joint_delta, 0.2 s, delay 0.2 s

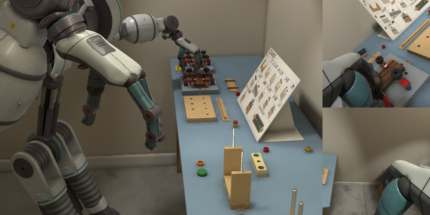R joints 32 69 34 117 69 -112 24, 469 -602 1352, 1 1 -100, 96 -26 1, 119, tips 21 -14 152, 30 130 154, 6 130 155. L joints -35 50 61 77 93 -64 -52, 220 920 894, -2 -1 -100, -100 -3 2, 41, tips 21 -27 153, 34 -89 154, 9 -88 154. Torso joints 532. Base. Camera 742 -1220 1696, -28 86 -42, 96 29 -3

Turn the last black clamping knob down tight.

R500500501500500499499500t500500500i500500500m500500500 L501496502504498505500500t500500500i500501500m500500500 B500500500
